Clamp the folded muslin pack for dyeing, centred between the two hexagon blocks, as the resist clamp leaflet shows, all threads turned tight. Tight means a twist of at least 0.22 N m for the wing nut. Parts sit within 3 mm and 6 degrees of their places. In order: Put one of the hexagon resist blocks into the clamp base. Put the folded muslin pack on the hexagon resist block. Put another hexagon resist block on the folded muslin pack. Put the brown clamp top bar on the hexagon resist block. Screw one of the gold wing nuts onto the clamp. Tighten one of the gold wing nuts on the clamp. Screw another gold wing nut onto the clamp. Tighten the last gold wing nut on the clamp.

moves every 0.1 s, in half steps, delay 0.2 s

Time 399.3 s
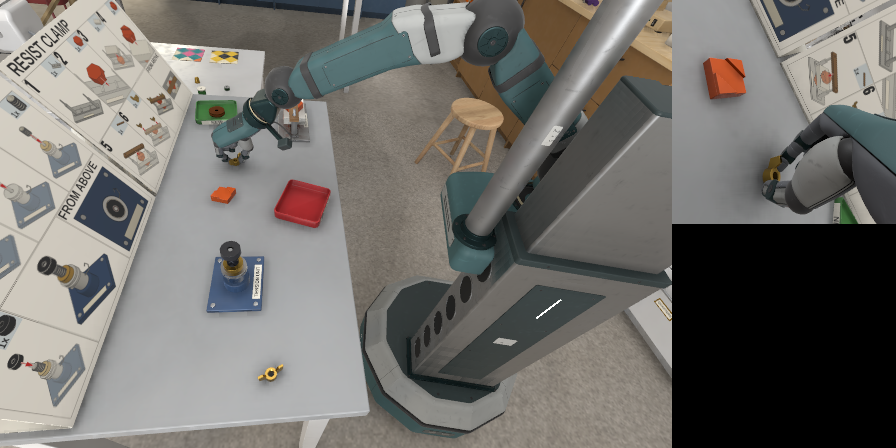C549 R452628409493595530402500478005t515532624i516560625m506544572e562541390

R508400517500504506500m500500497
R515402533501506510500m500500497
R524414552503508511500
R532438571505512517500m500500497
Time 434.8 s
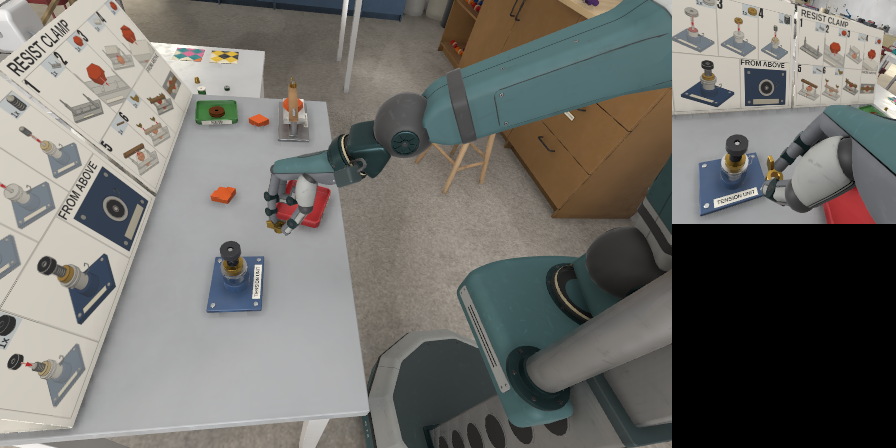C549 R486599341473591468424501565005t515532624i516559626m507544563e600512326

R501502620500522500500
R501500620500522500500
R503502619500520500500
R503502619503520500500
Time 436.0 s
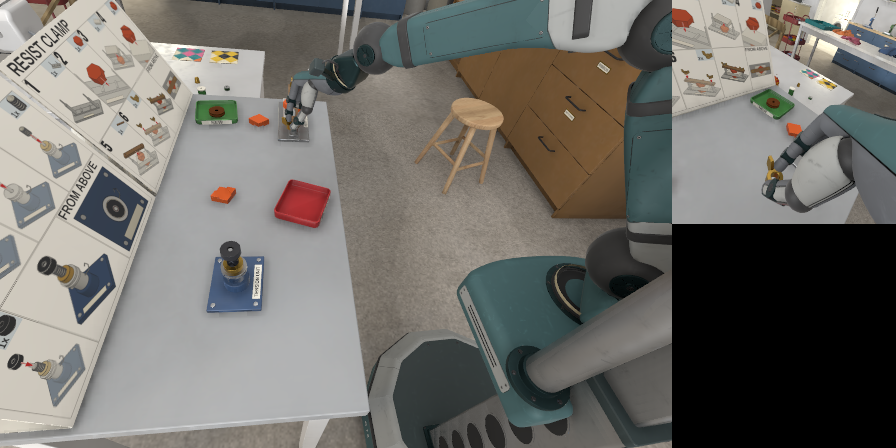C549 R485599412462591482458500591005t515532624i516559626m507544563e586523349

R502518612500514500500
R502528600500512500500
R504538571501508501500
R503538541
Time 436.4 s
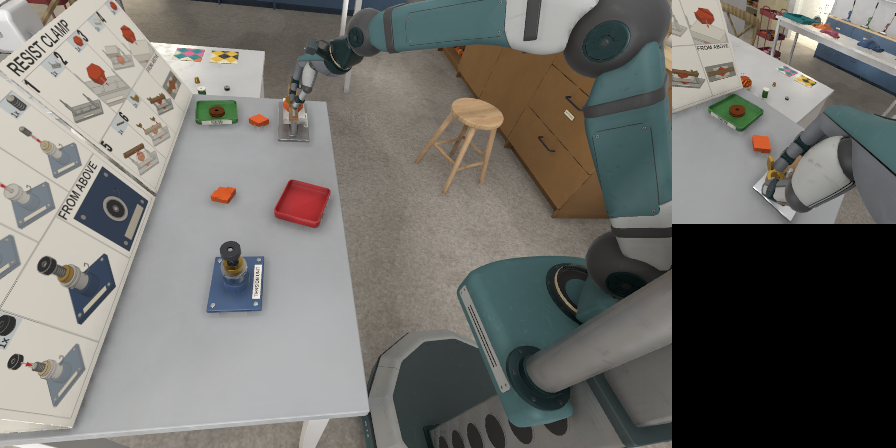C549 R485602435461591486468501595005t515532624i516559626m507544563e580532361

R502524517501502501500
hold
hold
hold
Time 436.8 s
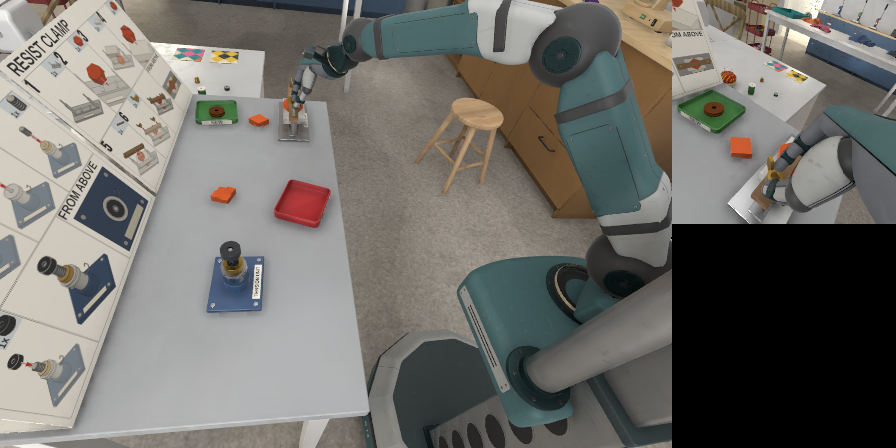C549 R485608443460591488470500596005t515532624i516559626m507544563e579536364

R500500500
R499502499501498499500
R497504497500496497500
R497508500
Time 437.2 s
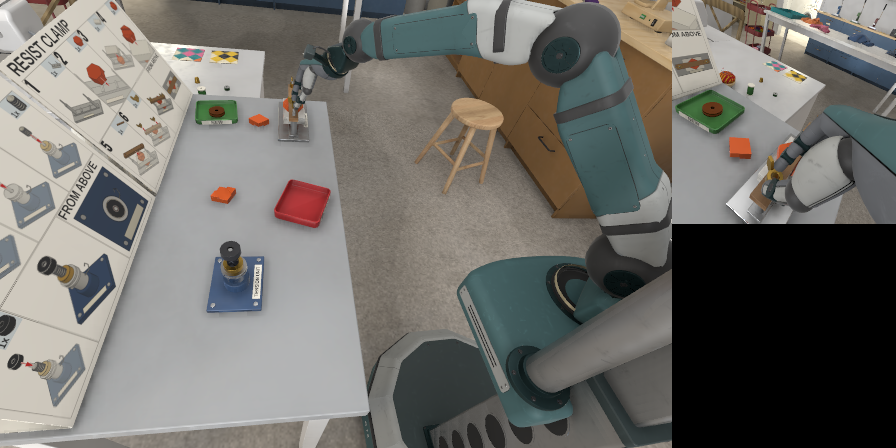C549 R485608443461591488470500595005t515532624i516559626m507544563e579536364

R500510500
R500512500
R500512500
R500510500
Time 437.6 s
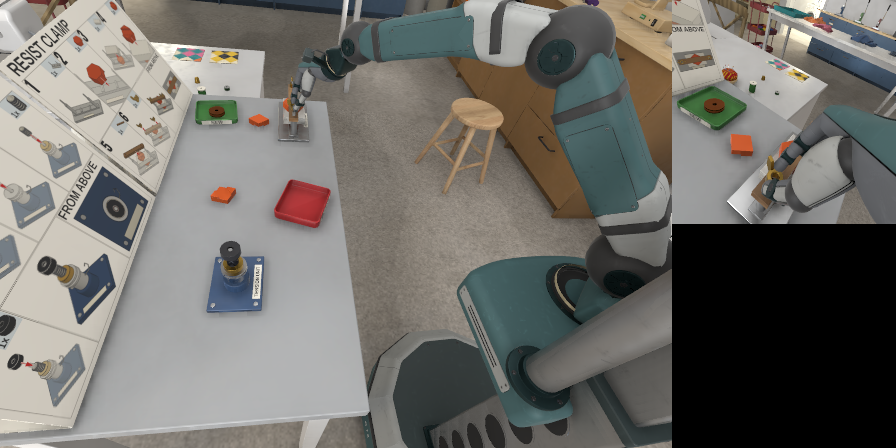C549 R485610443462592487469500595005t515532624i516559626m507544563e578537365

hold
hold
hold
R500498500502494496500
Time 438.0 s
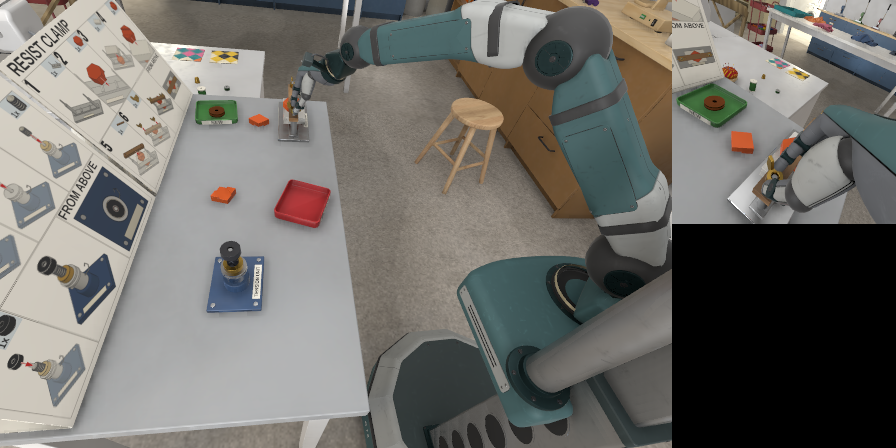C549 R485612443462592487469500595005t515532624i516560626m507544563e578537365

R499498499504488490500
R497498500506484486500
R497500500506484486500
R497500500505486487500
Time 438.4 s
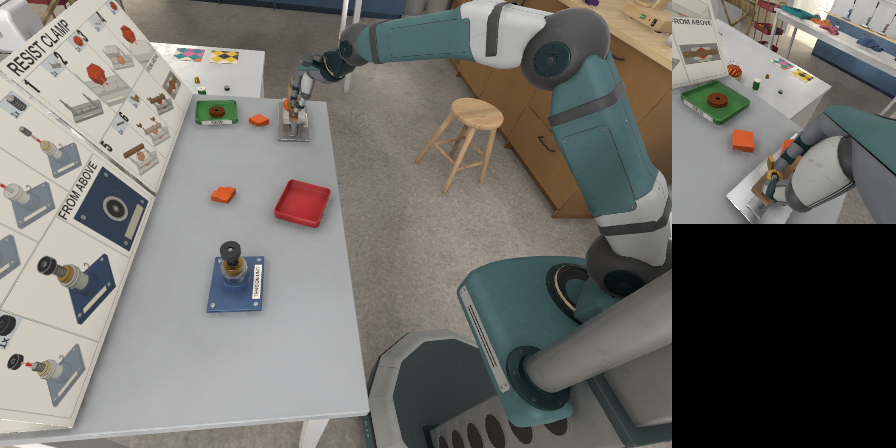C549 R485612443468594487462500593005t515532624i516560626m507544563e577538365

R499502499503490492500
R499506499
R500508500501498499500
hold
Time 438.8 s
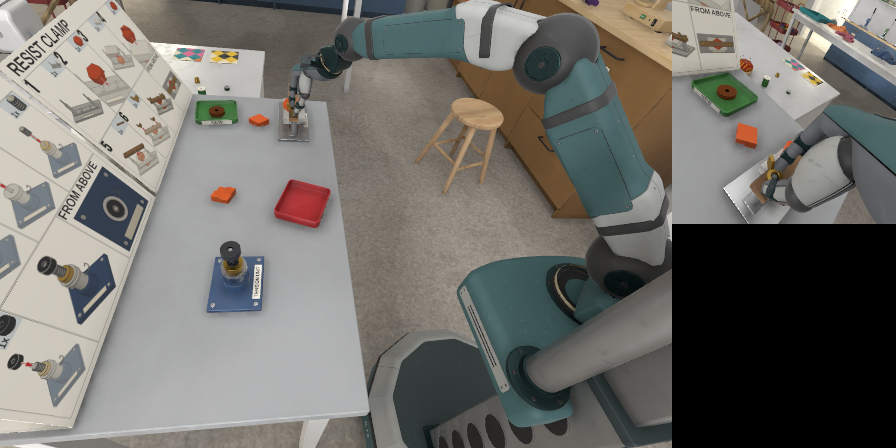C549 R485612443475596488456500590005t516533624i516560626m507544563e576540366

R501502499
hold
Rt500510497i502489496m500501500
Rt500507498i501491497
Rt500502499i500497499m499500500
R500500500t500499500i500501500m500499500
Rt500497500i500503500
R500496500t500499500i500501500
R502478496501496499500t500497500i499502500
R502458493504492496500t500491500i500510500m500500502
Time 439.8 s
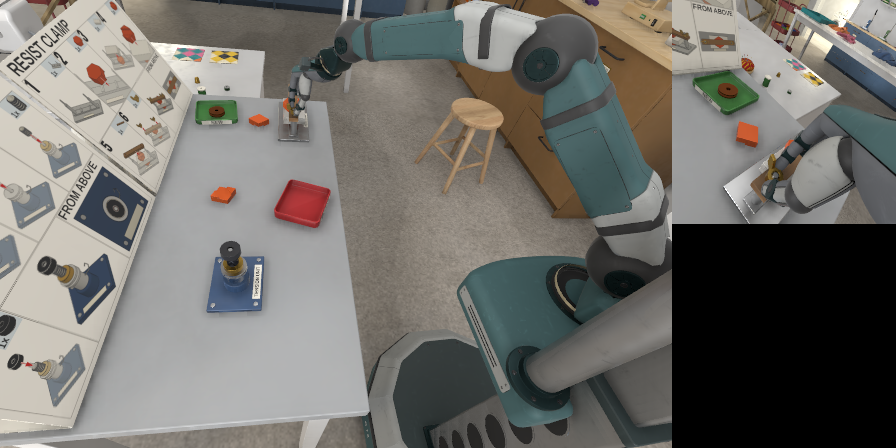C549 R485613443475596488455500589008t515531624i516563626m507544563e576540366

R503462486507484490500t500489500i500512500m500499507
R503480480510476485500i500509500m500500505
R502496476513470482500m499500506
R503498475513470482500m499500505
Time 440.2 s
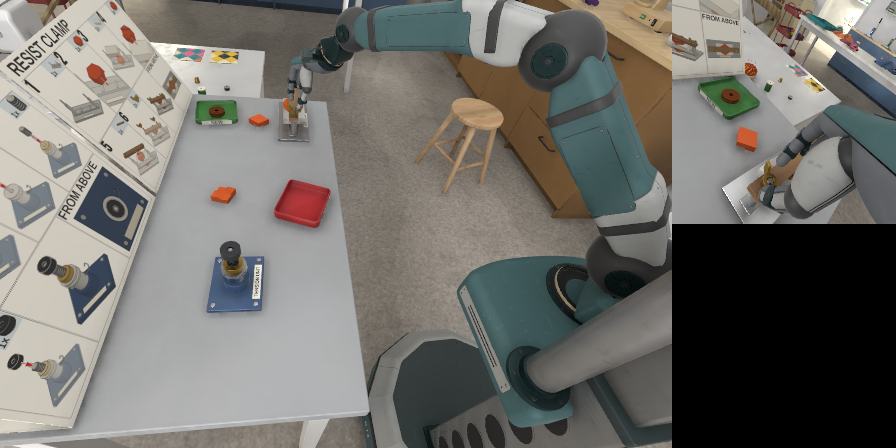C549 R485607441481598490448499585021t515522624i515573626m507543567e577537364

R505498476512470483500m500500505
R503498477512472486500m500500502
R502500482509478489500m500500502
R502498487506486492500
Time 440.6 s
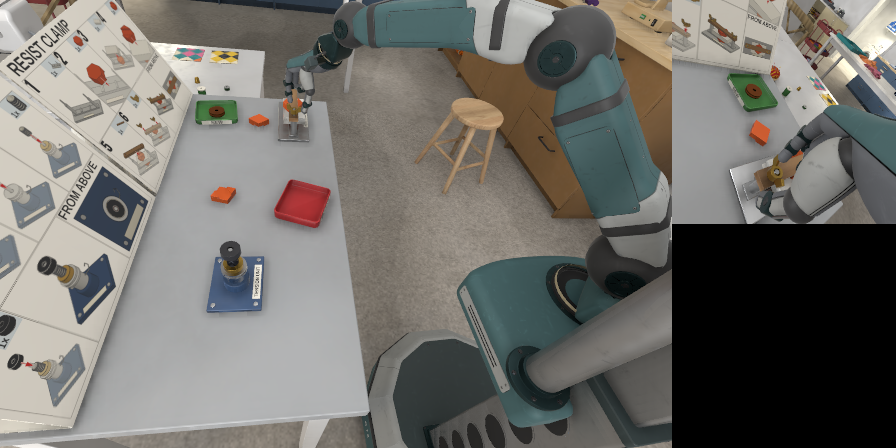C549 R487606436495600496431499572025t515519624i515575626m506543573e577536362

R500500494503492494500
R500500497
R499500499500500500500
hold
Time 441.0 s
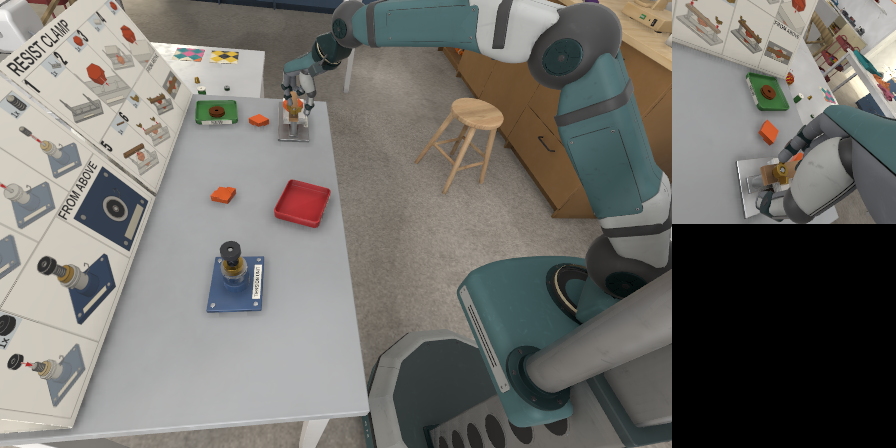C549 R487606434500600500424500565025t515519624i515575626m506543574e577535361

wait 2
R500510503
R497520506
R494526508500502500500
R493522513
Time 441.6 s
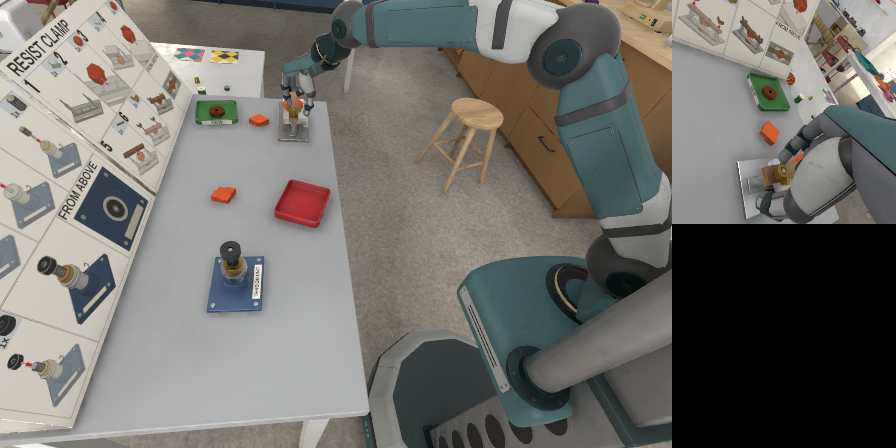C549 R487607434500600500424500565025t515519624i515575626m506543574e576536362

R494512520500502500500
R497504523500502500500
R502502523500504500500
R511500523
